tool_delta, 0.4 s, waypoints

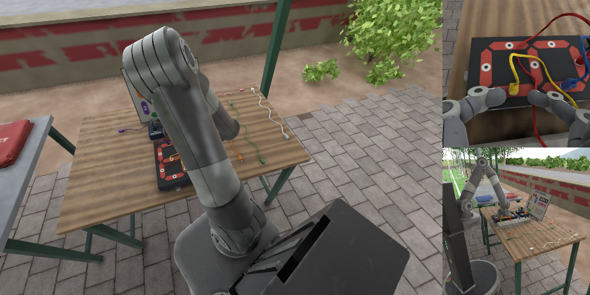R -171 689 444, -69 71 -9, -17 -4 98, 30, tips 0 -27 158, 30 125 157, 0 27 160, -30 124 158. Base. Head -40 53. Camera 1559, 0 80 60, 100 0 0

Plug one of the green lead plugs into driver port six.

R496564368478499520494t500502500i500500500m500496500r500501499 B500500500
